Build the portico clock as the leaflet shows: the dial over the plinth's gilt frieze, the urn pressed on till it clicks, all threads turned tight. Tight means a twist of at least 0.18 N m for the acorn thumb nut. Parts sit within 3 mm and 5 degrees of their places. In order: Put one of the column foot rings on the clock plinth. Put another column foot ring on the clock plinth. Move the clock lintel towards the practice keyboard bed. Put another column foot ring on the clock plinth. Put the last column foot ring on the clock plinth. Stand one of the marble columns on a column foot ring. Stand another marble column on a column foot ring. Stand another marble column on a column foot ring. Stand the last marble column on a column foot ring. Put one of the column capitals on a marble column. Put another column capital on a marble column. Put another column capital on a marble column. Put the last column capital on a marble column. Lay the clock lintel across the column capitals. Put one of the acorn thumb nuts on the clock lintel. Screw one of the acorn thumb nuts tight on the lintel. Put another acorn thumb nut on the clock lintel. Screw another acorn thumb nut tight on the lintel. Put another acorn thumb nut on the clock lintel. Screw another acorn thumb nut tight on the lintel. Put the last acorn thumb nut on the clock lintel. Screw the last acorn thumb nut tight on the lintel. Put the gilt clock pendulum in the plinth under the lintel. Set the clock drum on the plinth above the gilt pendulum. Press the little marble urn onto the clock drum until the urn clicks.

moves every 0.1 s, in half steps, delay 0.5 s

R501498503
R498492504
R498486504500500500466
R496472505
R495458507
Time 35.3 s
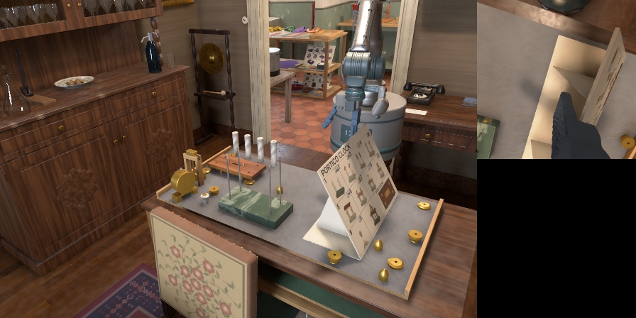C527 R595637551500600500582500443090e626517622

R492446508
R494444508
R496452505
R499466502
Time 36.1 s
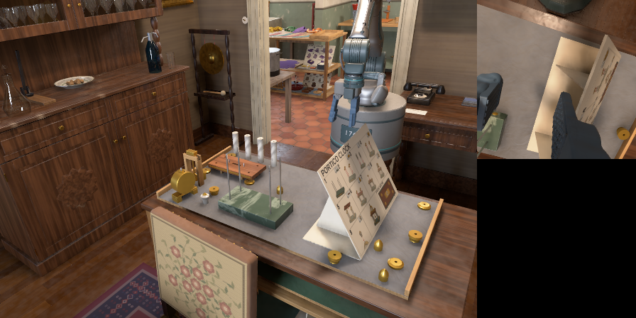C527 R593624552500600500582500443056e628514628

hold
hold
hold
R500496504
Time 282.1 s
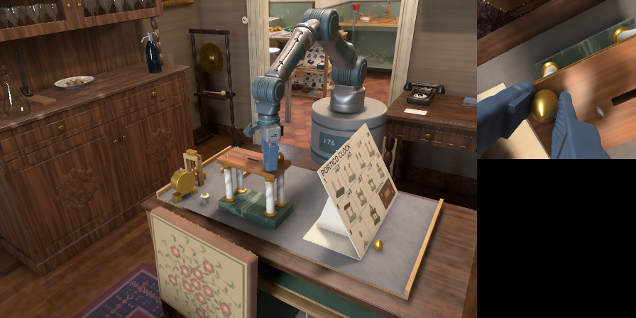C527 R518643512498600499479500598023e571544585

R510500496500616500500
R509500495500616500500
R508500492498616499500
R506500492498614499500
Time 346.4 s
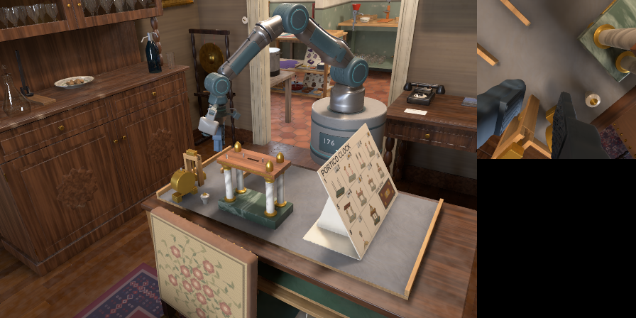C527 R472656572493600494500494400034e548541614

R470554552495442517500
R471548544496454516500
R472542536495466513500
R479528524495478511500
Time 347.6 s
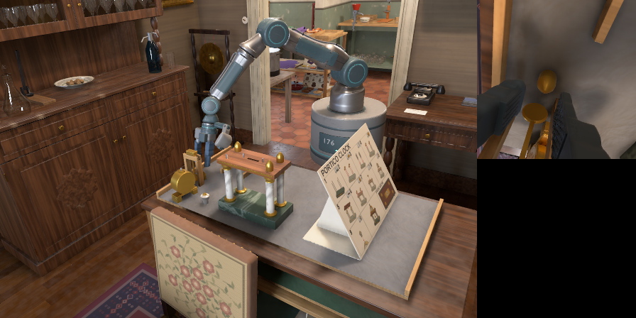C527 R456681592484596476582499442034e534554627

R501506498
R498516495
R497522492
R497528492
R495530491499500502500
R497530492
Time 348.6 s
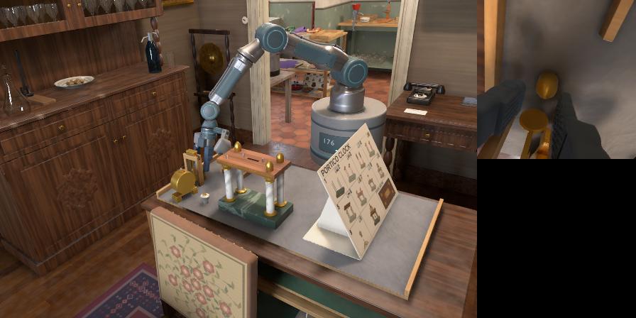C527 R455688590484596476581499442034e531559626

R502508501
R501502503
R502500501
hold
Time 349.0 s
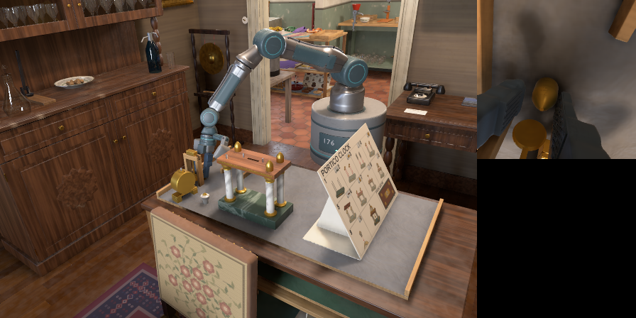C527 R454693589483596476581499442034e529564624

R502498501500500500466
hold
hold
hold
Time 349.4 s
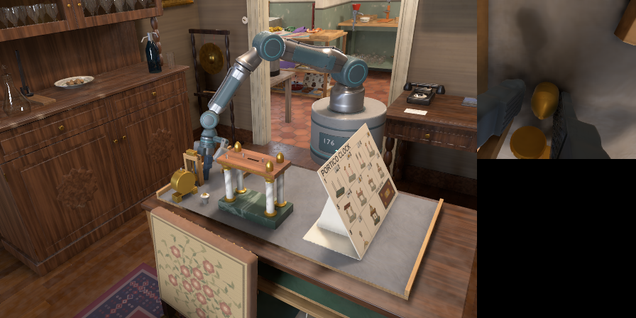C527 R453695589483596476581499442034e529566624

hold
hold
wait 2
R502494501
R504486500
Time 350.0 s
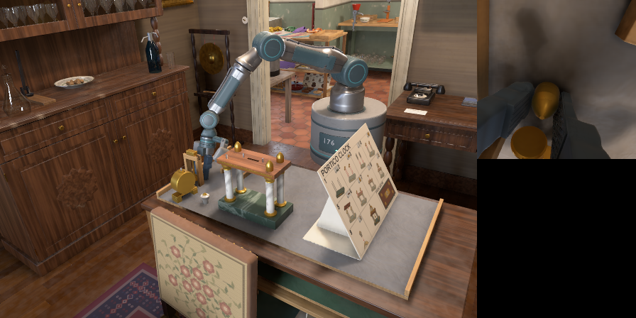C527 R453695589484596476581499442024e529566624

R509470499500496500500
R518452499500490496500
R533434499501478492500
R548420498501466487500
R565412490502452486500
R571408480504442486500
R568408461505432489500
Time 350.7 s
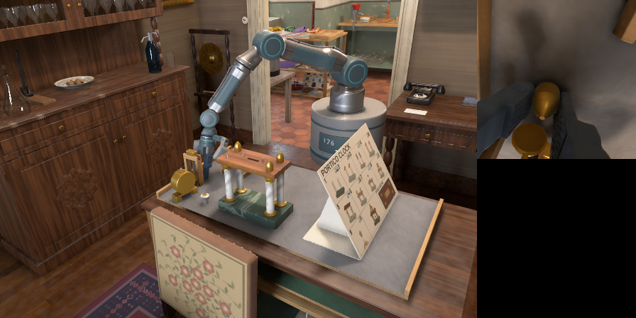C527 R454692589484596475582499443024e530562625

R559408447504428491500
R544412430500426494500
R531414420498426499500
R523416412496428505500
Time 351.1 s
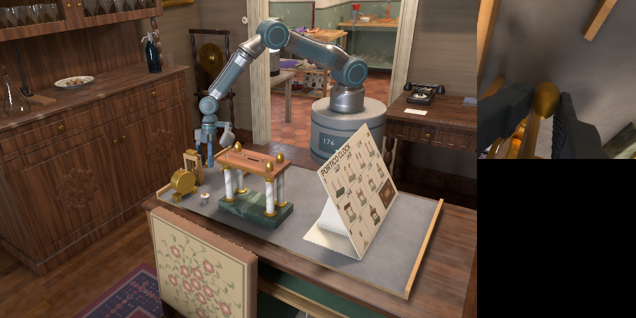C527 R464676587499597474594493467024e536551626

R520418411493430506500
R522420410491430505500
R527428409490428504500
R536440409490428504500
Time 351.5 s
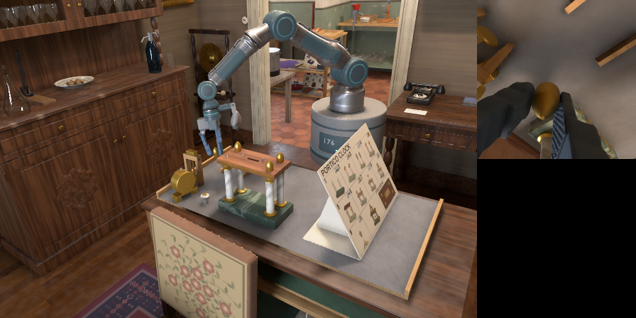C527 R474658576515597479598488517024e541547619

R542456414490430502500
R543474427493438501500
R539490443494452498500
R528500464496468498500
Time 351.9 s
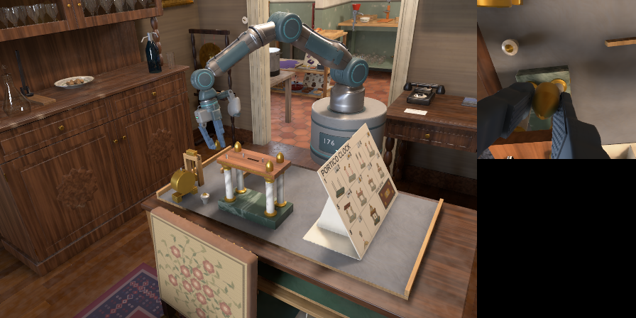C527 R478642557521597484577494563024e544549610

R519504480498482499500
R512502492
hold
hold
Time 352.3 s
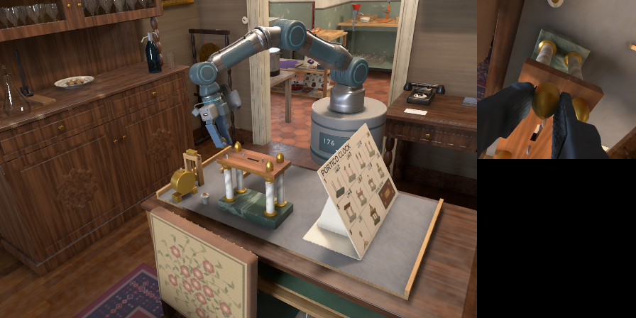C527 R486634540526596490540499592024e546555600

R504496502500500500500
hold
R504498502
hold
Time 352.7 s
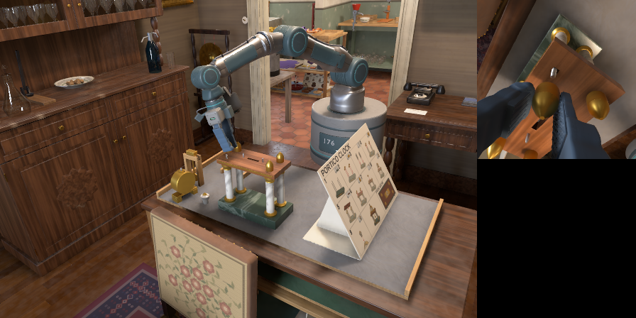C527 R489635536528596492529499596024e546557598

hold
R501498503
R497502503
R494506504
R493508506502500501500
R493510506
R496512505
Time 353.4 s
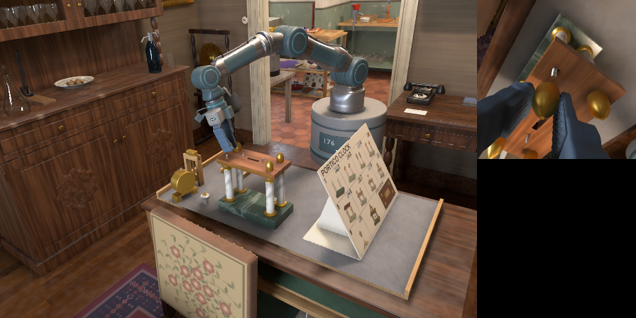C527 R489635536528596492529499596024e546558598

R499514502
R502514501
R504512502
R503510499
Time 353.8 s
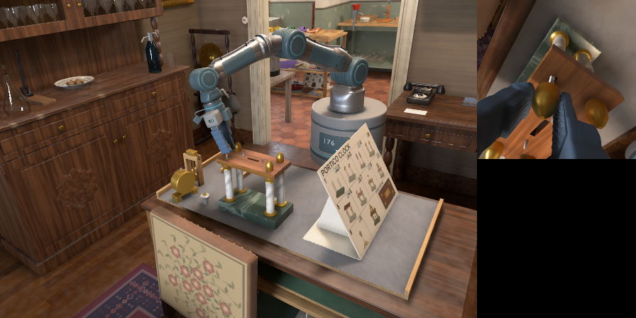C527 R486638537528596493529499596024e545561597

R503504499
R503500499
hold
hold
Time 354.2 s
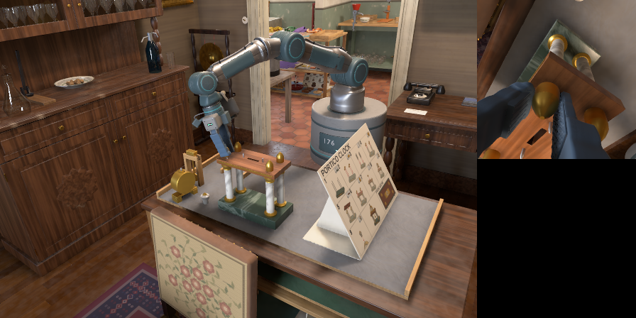C527 R486641537528596493529498596024e544563597

R503502499500500500510
hold
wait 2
R503498499499496502500
R499496502500478511500
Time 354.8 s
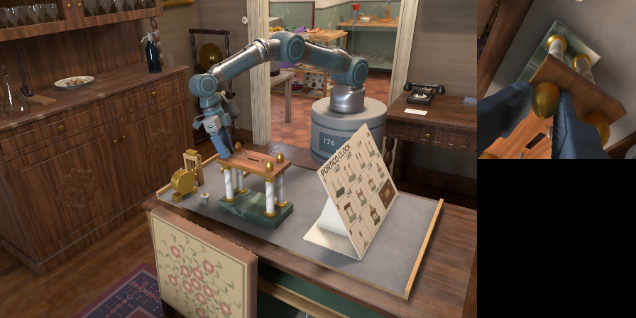C527 R486642537528596494529498596024e544563597

R495496507500458520500
R493496506500446526500
R491498505499444528500
R490498502497446529500
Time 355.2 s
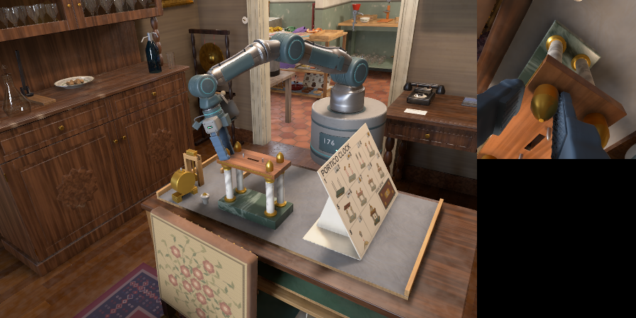C527 R486642538528596494529498596035e544564597

R491500501496446526500
R494498498495446517500
R498498495497448507500
R500498496499466502500
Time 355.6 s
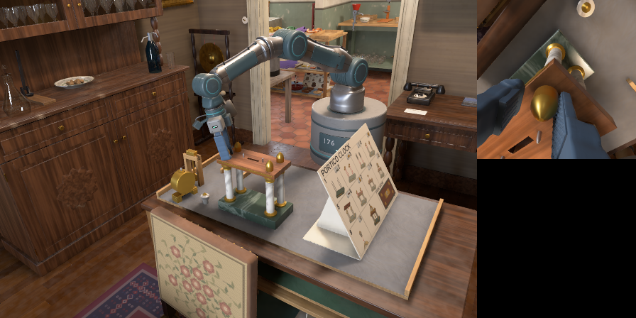C527 R484642538516599500499500600035e548557596

R502498496499488502478
hold
R505496498
hold
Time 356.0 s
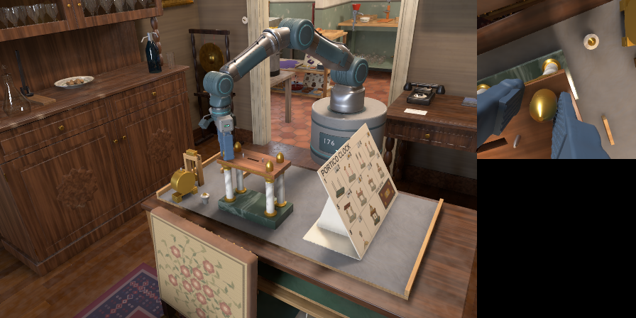C527 R482643538501600500461500592035e552551596

hold
hold
R507496499500524500500
R511496500500550500500
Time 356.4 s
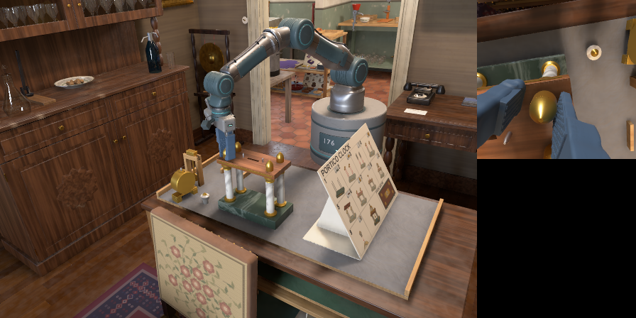C527 R481643538500600500452500588025e552551596

R513496499498582499500
R516496498498604499500
R517496496498616499500
R518496494498620499500
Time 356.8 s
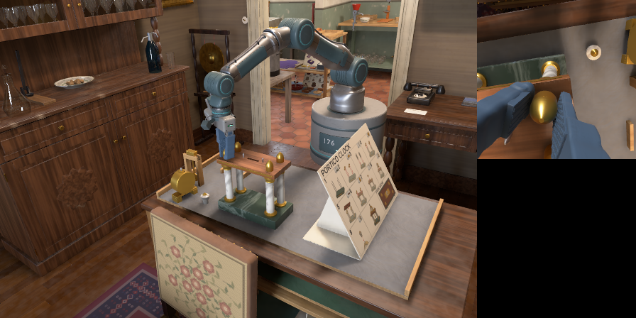C527 R481643538500600500453500588024e552551596

R516496492498620499500
R513496490498620499500
R512496488498618499500
R510496487498618499500
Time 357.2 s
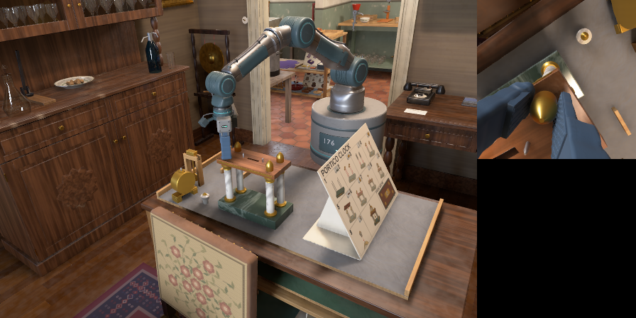C527 R483643538500600500512500599024e553549596

R506496485498618499500
R504496486498620499500
R502496486497620501500
R499496487499620502500
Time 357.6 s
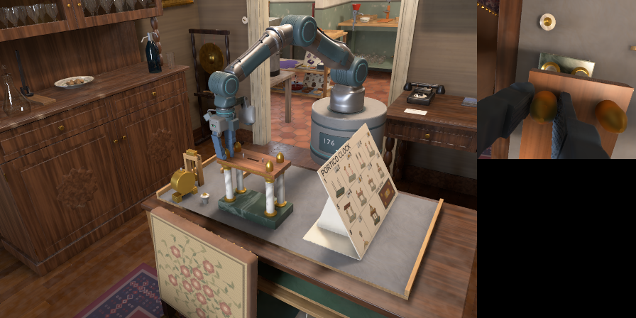C527 R485643537500600501582500558024e554549596

R496496488500618500500
R495496491500618500500
R494496493499620502500
R492496494499620502500
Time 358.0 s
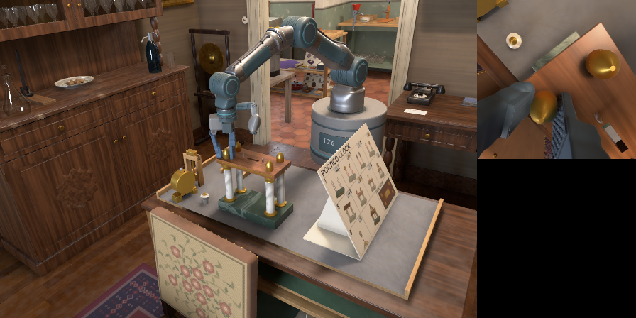C527 R486643534500600501598500478024e554551594

R492496499499618502500
R493496501499616502500
R492496503499616502500
R493496506502618501500
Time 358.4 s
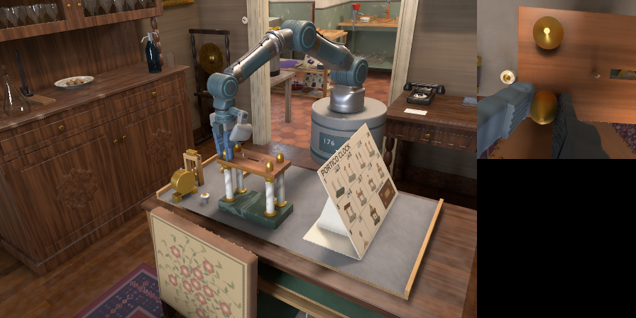C527 R485643532501600501550500413024e553554593

R494496508502618501500
R498496510502616501500
R500496511502616501500
R502496512500618500500
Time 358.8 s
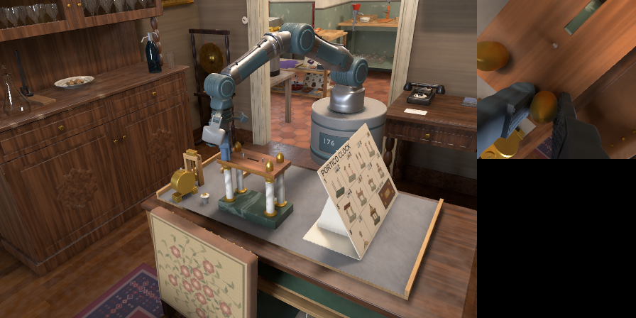C527 R482643532501600500468500405024e551555593

R506496511500618500500
R506496511502612501500
R510496508502592501500
R508496506500568500510
